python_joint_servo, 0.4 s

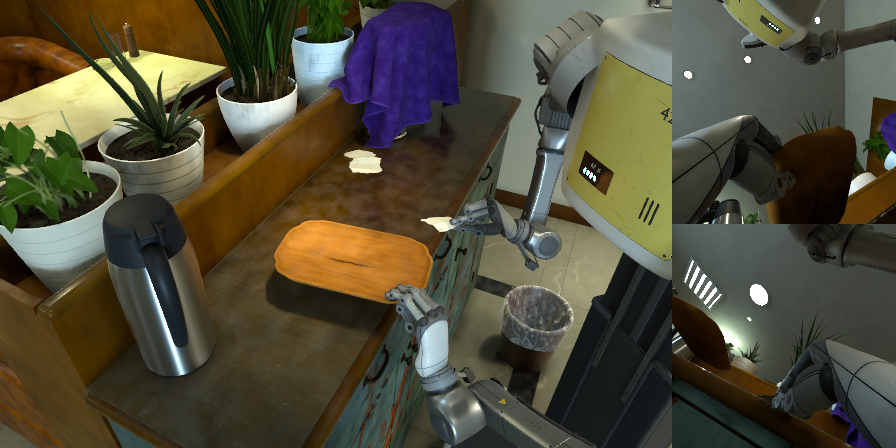R joints -41 43 -44 82 -120 -105 157, 133 -390 956, 91 -35 -21, 20 -8 98, 0, tips 17 42 135, 18 56 136, 7 48 68, -11 47 60. L joints 21 18 -83 81 26 67 -14, 390 -143 1028, 35 -93 12, 18 -6 -98, 1, tips 17 -40 133, 25 -59 134, 8 -56 134, -11 -61 130. Torso joints 917. Camera 681 456 1703, -22 -76 -61, -96 29 -2
right.servo_j([-0.719, 0.755, -0.763, 1.439, -2.101, -1.834, 2.745])
right.gripper.move(0.000)
right.move_thumb(0.017, 0.042, 0.135)
right.move_index(0.018, 0.056, 0.136)
right.move_middle(0.007, 0.048, 0.068)
right.move_ring(-0.011, 0.047, 0.060)
left.servo_j([0.365, 0.307, -1.441, 1.409, 0.455, 1.168, -0.248])
left.gripper.move(0.001)
left.move_thumb(0.017, -0.040, 0.133)
left.move_index(0.025, -0.059, 0.134)
left.move_middle(0.008, -0.056, 0.134)
left.move_ring(-0.011, -0.061, 0.130)
torso.move(0.917)

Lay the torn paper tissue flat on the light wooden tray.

right.servo_j([-0.761, 0.872, -0.766, 1.613, -2.125, -1.798, 2.688])
right.gripper.move(0.001)
right.move_thumb(0.019, 0.057, 0.130)
right.move_index(0.020, 0.042, 0.131)
left.servo_j([0.366, 0.302, -1.442, 1.400, 0.454, 1.182, -0.248])
left.gripper.move(0.000)
left.move_thumb(0.012, -0.078, 0.113)
left.move_index(0.022, -0.044, 0.128)
left.move_middle(0.006, -0.044, 0.128)
left.move_ring(-0.012, -0.056, 0.128)
